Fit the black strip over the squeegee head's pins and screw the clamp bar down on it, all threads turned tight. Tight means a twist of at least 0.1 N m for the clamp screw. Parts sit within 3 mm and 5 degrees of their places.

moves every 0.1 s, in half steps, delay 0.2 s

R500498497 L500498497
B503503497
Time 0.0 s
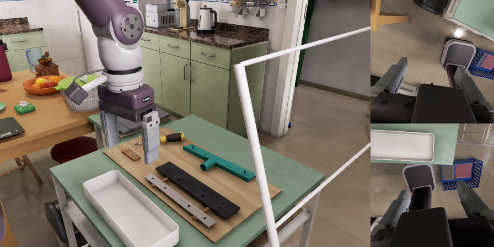C527 R474577373500600500580500440094e443467340 L346576466500600500580500440094e347471416

B512510489
R498500501 B524519479
B534527470
B542533463
B546536460
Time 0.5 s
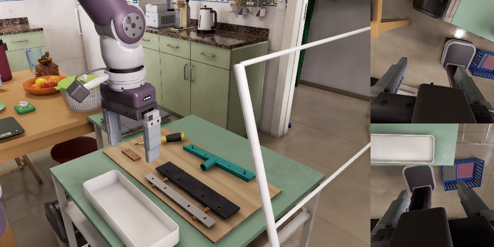C527 R475577375500600501577500436094e443467344 L351575474500600501577501436094e349471423

B546536460
B542533463
B535527469
B525520478
B512510489
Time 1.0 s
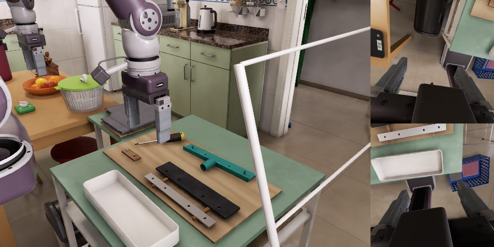C527 R481577394500600500567500426094e444467365 L372576509500600500567500426094e362471456

hold
hold
hold
hold
hold
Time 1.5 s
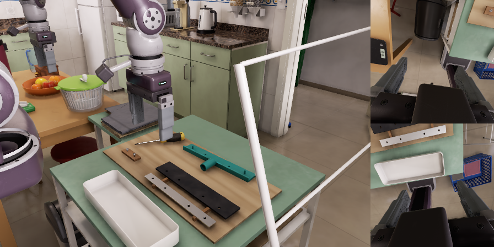C527 R482577395500600501565500424094e444467370 L376575513500600500565500424094e367470464

hold
hold
hold
hold
R502502499500498500480 L503500497500500500460
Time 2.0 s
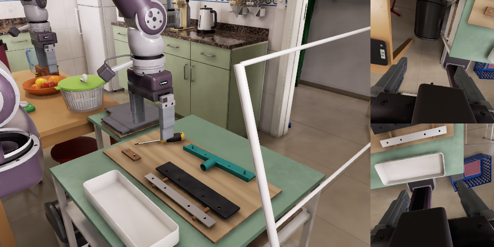C527 R482577396500600500565500424094e445467371 L377576515500600500565500424094e367471465

R509518511500486500500 L520512493502500496460
R518536521500472500500 L542524485505498493460
R527556532500458500500 L566536479508498491500
R533570540500446500500 L583544472508498488500
R538578546500438500500 L594550469508498485500
